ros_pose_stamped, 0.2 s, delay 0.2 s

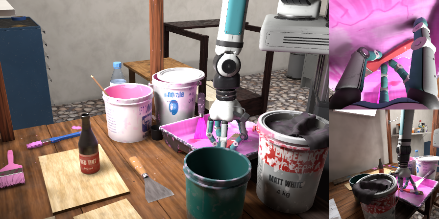R 227 355 60, -7 6 -100, 96 -25 -8, 24, tips 0 -22 145, 96 -31 142, 12 15 145, -11 16 146, -90 -29 145. Camera 125 1273 544, 29 -88 -38, -95 -31 0
pose: {position: {x: 0.2266, y: 0.3554, z: 0.0604}, orientation: {x: -0.791, y: -0.610, z: 0.010, w: 0.046}}
gripper: {position: 0.0240}
thumb: {thumb_x: 0.0000, thumb_y: -0.0218, thumb_z: 0.1454}
index: {index_x: 0.0961, index_y: -0.0312, index_z: 0.1423}
middle: {middle_x: 0.0117, middle_y: 0.0149, middle_z: 0.1452}
ring: {ring_x: -0.0112, ring_y: 0.0156, ring_z: 0.1457}
little: {little_x: -0.0895, little_y: -0.0291, little_z: 0.1452}

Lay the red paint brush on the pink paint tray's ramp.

pose: {position: {x: 0.2267, y: 0.3556, z: 0.0725}, orientation: {x: -0.791, y: -0.610, z: 0.009, w: 0.046}}
gripper: {position: 0.0513}
thumb: {thumb_x: 0.0000, thumb_y: -0.0387, thumb_z: 0.1468}
index: {index_x: 0.1101, index_y: -0.0356, index_z: 0.1313}
middle: {middle_x: 0.0193, middle_y: 0.0269, middle_z: 0.1466}
ring: {ring_x: -0.0193, ring_y: 0.0267, ring_z: 0.1465}
little: {little_x: -0.1069, little_y: -0.0348, little_z: 0.1343}
